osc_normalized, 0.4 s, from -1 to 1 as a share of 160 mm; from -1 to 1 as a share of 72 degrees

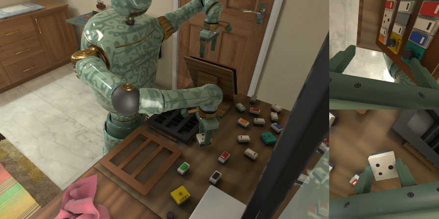R 572 -93 83, 1 0 -100, -77 64 0, 45. L 364 286 250, 0 0 -100, 0 -100 0, 110. Base. Camera 814 -682 740, -46 62 -64, 80 60 -1

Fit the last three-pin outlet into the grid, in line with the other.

[-0.393, 0.109, 0.220, 0.002, 0.003, -0.566, 0.37, 0.000, 0.000, 0.000, 0.000, 0.000, 0.000, -1.00, 0.000, 0.000, 0.000]
